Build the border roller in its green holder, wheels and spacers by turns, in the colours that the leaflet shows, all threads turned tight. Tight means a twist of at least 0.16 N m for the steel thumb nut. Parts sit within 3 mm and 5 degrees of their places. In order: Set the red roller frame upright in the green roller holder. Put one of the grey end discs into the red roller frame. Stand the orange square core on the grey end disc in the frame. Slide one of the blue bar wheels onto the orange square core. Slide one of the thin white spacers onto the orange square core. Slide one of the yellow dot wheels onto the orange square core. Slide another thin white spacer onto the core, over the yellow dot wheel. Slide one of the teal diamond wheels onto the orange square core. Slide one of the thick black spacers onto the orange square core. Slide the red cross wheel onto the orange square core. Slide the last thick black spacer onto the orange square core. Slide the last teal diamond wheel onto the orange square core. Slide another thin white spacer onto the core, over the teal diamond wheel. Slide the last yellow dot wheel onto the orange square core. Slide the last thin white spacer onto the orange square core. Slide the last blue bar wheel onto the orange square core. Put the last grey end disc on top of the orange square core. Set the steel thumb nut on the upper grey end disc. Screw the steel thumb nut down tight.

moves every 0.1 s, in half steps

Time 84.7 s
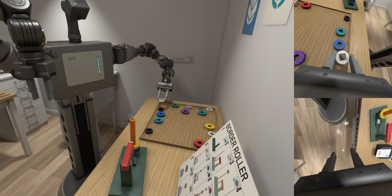C523 R411559380500600500600500493045e350477364 L527616509476569432406500533040e505543603

L461458390497502500500e548508467
L462458391
L461458393500504500500
L462458391
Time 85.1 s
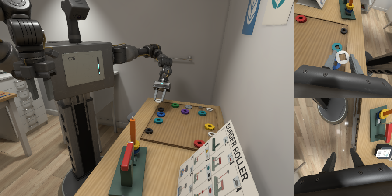C523 R410559380500600500600500493045e350477364 L520609491475568432406500534040e515544595

L461456390500504500500
L461456390
L459458392
L461458393498502499500
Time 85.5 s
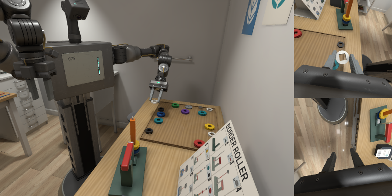C523 R411559380500600500600500493045e350477364 L512600467474569432407500536040e531542579

L462458391e571478382
L462458391500504500500e566472373
L462458391e555466364
L461458390500502500500e546466365
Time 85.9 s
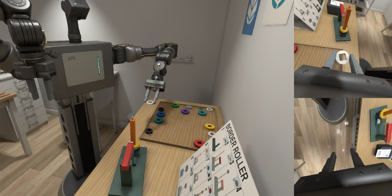C523 R411559380500600500600500493045e350477364 L505592447472569433407500538040e544538555

L461456390497502500500e532464363
L459456392e521462364
L461458393498502499500
L461458393500504500500
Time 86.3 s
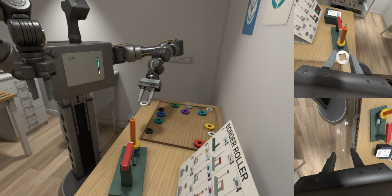C523 R411559380500600500600500493045e350477364 L497584426471568433408500539040e548530529

L462460391
L463464394
L463476400e480476388
L467490411498500499500e481484407
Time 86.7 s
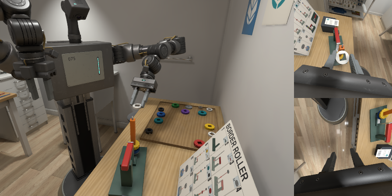C523 R411559380500600500600500493045e350477364 L490578406470569434409500540040e546525506

L474506427e481496422
L482512446
L489512466
L495508481
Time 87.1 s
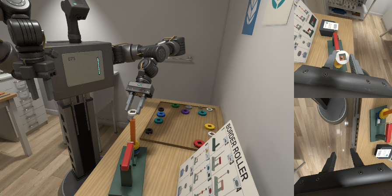C523 R411559380500600500600500493045e350477364 L486580396471568433409500540040e543525493

hold
hold
L499500502
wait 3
L500514500
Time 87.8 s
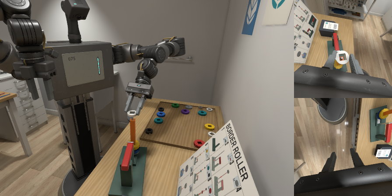C523 R411559380500600500600500493045e350477364 L486581396471568433408500540040e543525492

L500528500502500501500
L500534500
L502528501
L500520500
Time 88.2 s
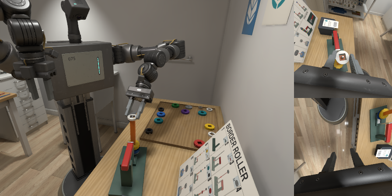C523 R411559380500600500600500493045e350477364 L486586396470569434408499540040e543529492

L499514502
hold
L500502500
hold
hold
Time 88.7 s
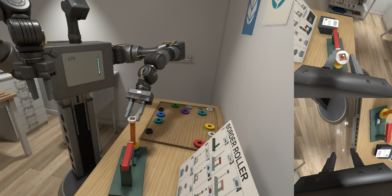C523 R411559380500600500600500493045e350477364 L486588396470569434408499540040e543530492

hold
L500518500
L500538500
L500562500
L500570500
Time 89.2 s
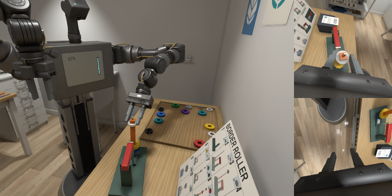C523 R410559380500600500600500493045e350477364 L486594396470569434409499540040e544535491

L500580500e501554496
L502578501
L499572502
L499562502
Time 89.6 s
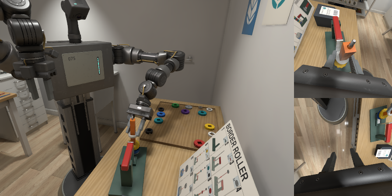C523 R411559380500600500600500493045e350477364 L486609396470569434409499540040e544545490

L500550500
L502542501
L500530500
L499518502
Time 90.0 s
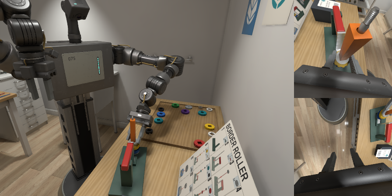C523 R411559380500600500600500493045e350477364 L486616396470569434409499540040e543552491

L500508500
L500502500
hold
hold
L500500500500500500510
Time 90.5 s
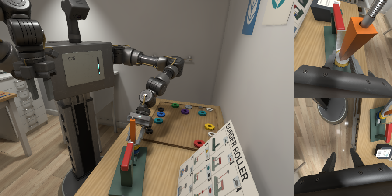C523 R411559380500600500600500493045e350477364 L486618396470569434408499540040e543553491

L500500500500500500509
hold
hold
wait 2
L502496510
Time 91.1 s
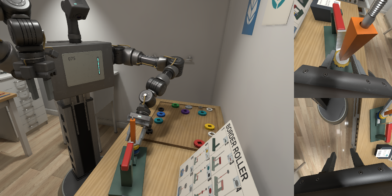C523 R411559380500600500600500493045e350477364 L486618396470569434408499540049e543553491

L511490527
L522484552
L535482578e525480583
L541488595500500500503e526484604
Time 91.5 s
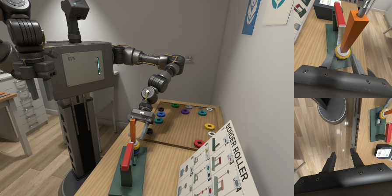C523 R410559380500600500600500493045e350477364 L490616404470569434408500540049e546551500

L546498602e520492615
L546508605500500500506e512502621
L546512605e505502626
L546514605e498500628
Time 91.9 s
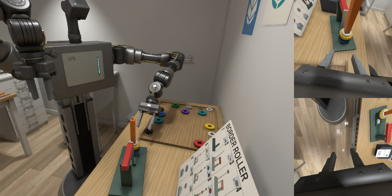C523 R411559380500600500600500493045e350477364 L499616424471569433408500540055e549550522

L546512605e490498629
L546512605500500500505e481498627
L547512606e474492623
L547514603
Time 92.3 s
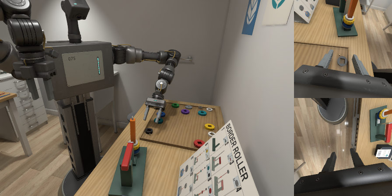C523 R411559380500600500600500493045e350477364 L508619444471568433408500540060e546550547

L547514603
L542520597500500500504
L539526589
L530534571
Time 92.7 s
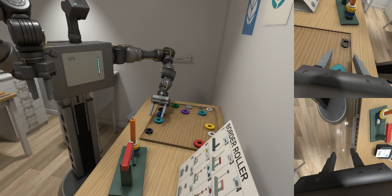C523 R411559380500600500600500493045e350477364 L515621461471568433408500540064e538548566

L523540550
L516538531
L510530519
L505518512
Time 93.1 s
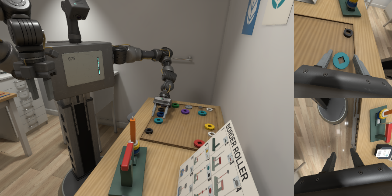C523 R411559380500600500600500493045e350477364 L520629470471568433408500540064e536549571

hold
hold
hold
hold
hold
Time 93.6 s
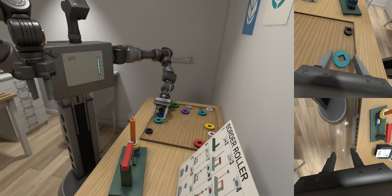C523 R411559380500600500600500493045e350477364 L520630471471568433408500540064e535549572

L498514499
L500528500
L500530500
L502520501
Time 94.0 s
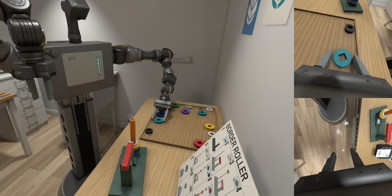C523 R411559380500600500600500493045e350477364 L520634471471568433408500540064e536551570

L500510500
L499506502
hold
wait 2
L500500500500500500460
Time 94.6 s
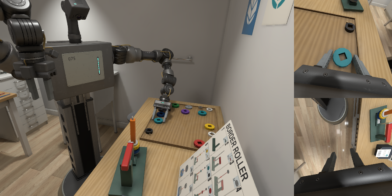C523 R411559380500600500600500493045e350477364 L520635471471568433408500540064e536551570

L500500500500500500460
L500500500500500500460
hold
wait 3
L500500500500500500490
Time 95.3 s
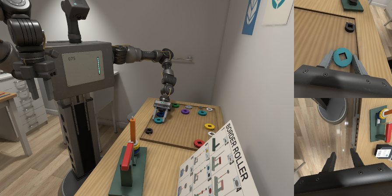C523 R411559380500600500600500493045e350477364 L520635471471568433408500540057e536551569

L500486500500500500490
L500466500500500500490
L493440486500502500500
L484422463
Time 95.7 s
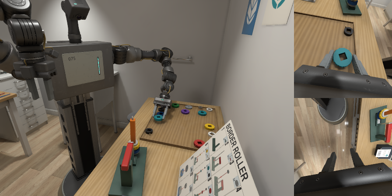C523 R411559381500600500600500493045e350477364 L519628470471568433408500540057e536550571

L473414439500504500500e522480464
L464420418500506500500
L458426409500508500500
L456430405499508502500
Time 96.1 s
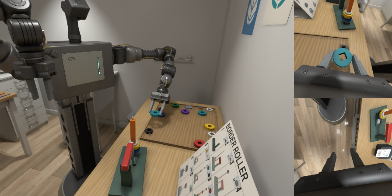C523 R411559380500600500600500493045e350477364 L512613455468568434410500544056e541546562

L458430406500508500500
L457430408500508500500
L458428406500508500500e529460392
L458430406500506500500e522454391
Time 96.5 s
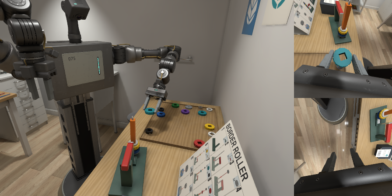C523 R411559380500600500600500493045e350477364 L505600437465568436412500548056e547541542

L458430406500506500500
L457430408500506500500
L457426408497508500500
L458430409498508499500
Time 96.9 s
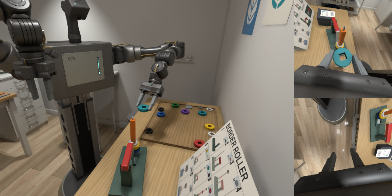C523 R411559380500600500600500493045e350477364 L497588421462568438414500552056e549532521

L457440408e485454395
L460454407500504500500e480462395
L462474414e480476408
L467496429
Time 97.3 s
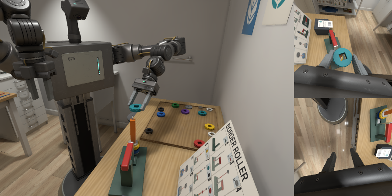C523 R410559380500600500600500493045e350477364 L490579404460569439416500555056e546525502

L478510448
L485512467
L492506481
L496504492500502500500
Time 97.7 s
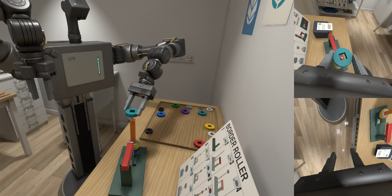C523 R411559380500600500600500493045e350477364 L486581396460568439416500554056e543526493

hold
hold
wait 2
L502514501
L502526501
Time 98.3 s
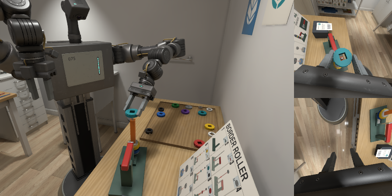C523 R411559380500600500600500493045e350477364 L486581396460568439417500555056e543527493

L502532501
L500526500500502500500
L500520500
L500514500
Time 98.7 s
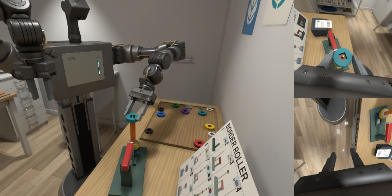C523 R411559380500600500600500493045e350477364 L486587396459568440417500556056e544531492

hold
hold
hold
L499522502
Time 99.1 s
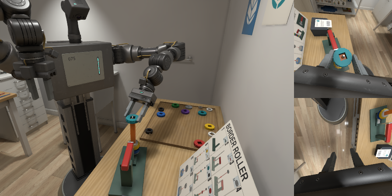C523 R411559380500600500600500493045e350477364 L486588396459568440417500556056e544531492

L499546502500498500500
L500574500
L501582498e502552494
L500586500e499552492
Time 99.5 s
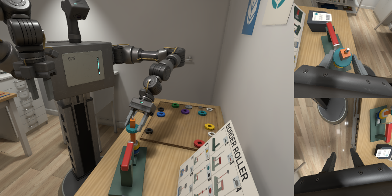C523 R411559380500600500600500493045e350477364 L486599396459569440417500555056e544539491

L499578502
L499568502500498500500
L499552502
L500538500
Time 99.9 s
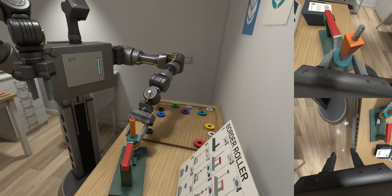C523 R411559380500600500600500493045e349477364 L486614396460568439416500555056e544548491

L502524501
L500512500
hold
hold
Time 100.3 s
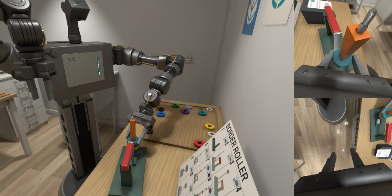C523 R411559380500600500600500493045e350477364 L486616396460568439416500555056e543550491

hold
L500500500500500500510
L500500500500500500508
hold
hold
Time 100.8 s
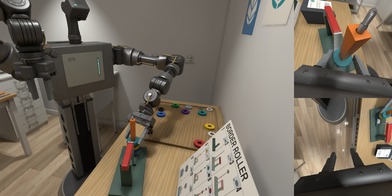C523 R411559380500600500600500493045e350477364 L486616396460568439416500555064e543550491

L507496511
L518490528
L534484554500498500500
L550482577500492500500
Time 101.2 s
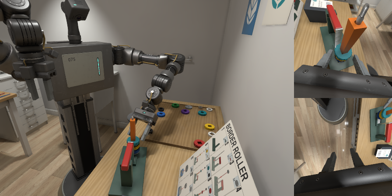C523 R410559380500600500600500493045e350477364 L490614402461568439416500554064e545549496

L561488596501484498500e524484610
L566498603503476500500e519484619
L567506604504470498500e510490620
L569512605506468499500
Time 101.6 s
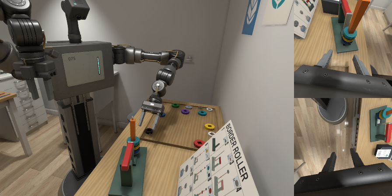C523 R411559380500600500600500493045e350477364 L503614422472570434408500539064e549547518

L566510606506466499500
L565512607506466499500
L562512610504466498500
L558512612501466498500
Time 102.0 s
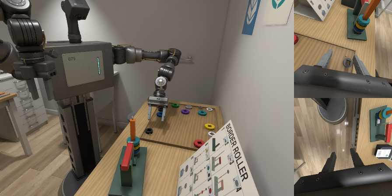C523 R411559380500600500600500493045e350477364 L515616442487572432402500518064e547547542

L554510614501466498497
L548510615501466498500
L544510616500466500494
L537510619498466499500
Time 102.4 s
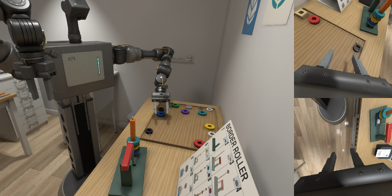C523 R411559380500600500600500493045e350477364 L524618462501572431400500498058e538547568

L533510620497466497496
L531508623496464499500
L528510624496464499496e398476608
L526508622496466499500e395474600
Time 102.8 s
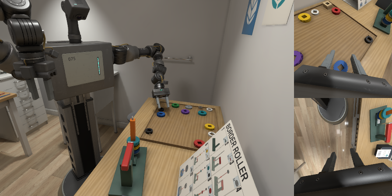C523 R411559380500600500600500493045e350477364 L530619485518570431403500475050e521543591

L520512615496470499500e400478584
L512520608496472499500e410480566
L499534590497478500500e432490545
L485542560498488499500
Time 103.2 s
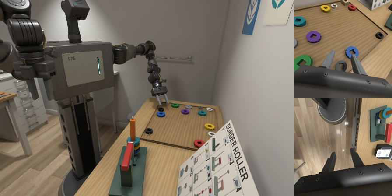C523 R410559381500600500600500493045e350477364 L532624507531568434410500457050e503540604

L479542532500494500497
L480532515
L488518505500500500500e512500492
L495508503
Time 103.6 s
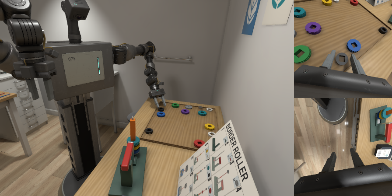C523 R411559380500600500600500493045e350477364 L529630510533568435410500456047e503541604

hold
hold
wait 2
L498516499e520504488
L498528499e537506476
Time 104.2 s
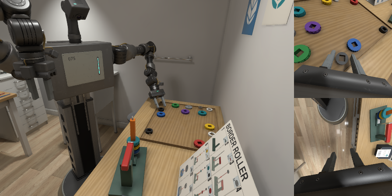C523 R410559380500600500600500493045e350477364 L528631510532568434410500456047e504541604

L500532500e542506475
L503522500e531502479
L500512500e519502487
Le512496492
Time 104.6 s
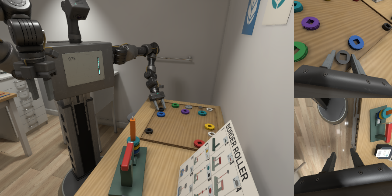C523 R411559380500600500600500493045e350477364 L529635510532568434410500456047e511542599

hold
L500500500
hold
L500502500500500500460
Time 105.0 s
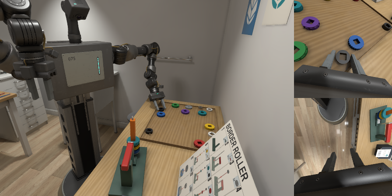C523 R411559380500600500600500493045e350477364 L529635510532568434410500456047e511541599

L500500500500500500460
L500500500500500500460
hold
hold
hold
